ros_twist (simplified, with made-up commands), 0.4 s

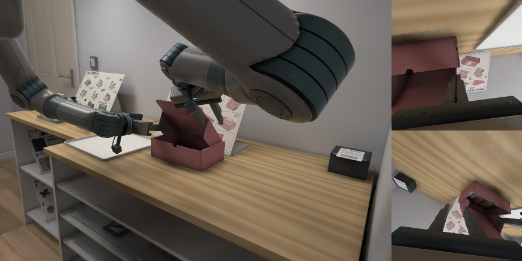R 580 -171 195, 73 19 -66, -43 88 -22, 47. L 614 107 110, 97 13 -22, -14 99 -2, 2. Base. Camera -37 -671 375, 71 65 -26, 68 -73 4

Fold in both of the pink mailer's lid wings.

right_twist: {linear: {x: 0.023, y: 0.019, z: 0.075}, angular: {x: -0.44, y: 0.20, z: 0.55}}
right_gripper: {position: 0.057}
left_twist: {linear: {x: 0.000, y: 0.000, z: 0.000}, angular: {x: 0.00, y: 0.00, z: 0.00}}
left_gripper: {position: 0.000}
cmd_vel: {linear: {x: 0.000, y: 0.000}, angular: {z: 0.000}}
